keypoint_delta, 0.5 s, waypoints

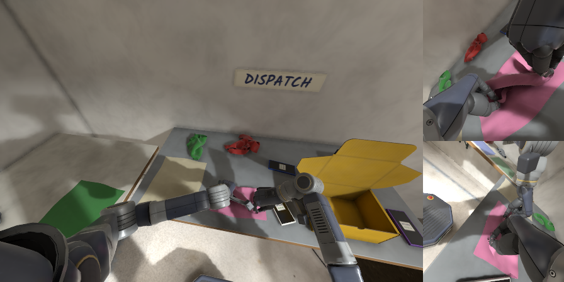R 202 647 278, 0 100 0, -99 0 17, 0, tips 14 48 122, 17 58 124, 7 45 63, -10 43 56, -22 42 51. L 75 664 342, 0 100 0, -37 0 -93, 0, tips 15 -38 125, 18 -51 126, 6 -43 72, -10 -40 64, -21 -39 57. Base. Head 10 42. Camera 684, 0 67 74, 100 0 0

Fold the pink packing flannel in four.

R500500500499500500499500500t508537475i507463477r499500500l500500500 L478482486t502475490i502523489m500500494r500500495l500500496
